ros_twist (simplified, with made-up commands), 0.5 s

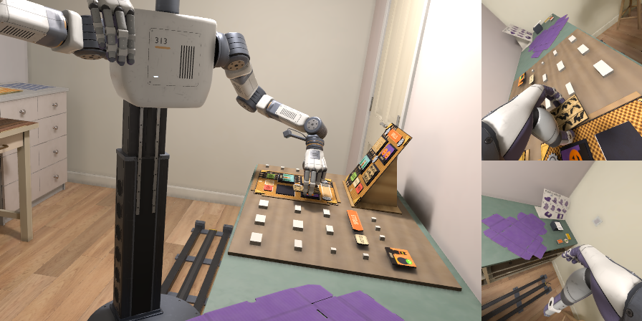R 478 -261 478, 0 0 -100, 100 0 0, 96, tips 15 -12 123, 21 106 124, 4 106 125, -13 107 122, -28 104 102. L 252 470 65, 0 0 -100, -83 56 0, 58, tips 15 -11 124, 24 -84 125, 6 -84 125, -10 -40 64, -21 -40 58. Base. Camera 1285 -484 517, -81 52 -26, 52 85 10

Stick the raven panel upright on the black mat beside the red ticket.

right_twist: {linear: {x: 0.000, y: 0.000, z: 0.000}, angular: {x: 0.00, y: 0.00, z: 0.00}}
right_gripper: {position: 0.096}
right_thumb: {thumb_x: 0.000, thumb_y: 0.000, thumb_z: 0.000}
right_index: {index_x: 0.000, index_y: 0.000, index_z: 0.000}
right_middle: {middle_x: 0.000, middle_y: 0.000, middle_z: 0.000}
right_ring: {ring_x: 0.000, ring_y: 0.000, ring_z: 0.000}
right_little: {little_x: 0.000, little_y: 0.000, little_z: 0.000}
left_twist: {linear: {x: -0.092, y: 0.004, z: 0.001}, angular: {x: -0.01, y: 0.00, z: -1.26}}
left_gripper: {position: 0.056}
left_thumb: {thumb_x: 0.000, thumb_y: 0.000, thumb_z: 0.000}
left_index: {index_x: 0.000, index_y: 0.000, index_z: 0.000}
left_middle: {middle_x: 0.000, middle_y: 0.000, middle_z: 0.000}
left_ring: {ring_x: 0.000, ring_y: 0.000, ring_z: 0.000}
left_little: {little_x: 0.000, little_y: 0.000, little_z: 0.000}
cmd_vel: {linear: {x: 0.000, y: 0.000}, angular: {z: 0.000}}
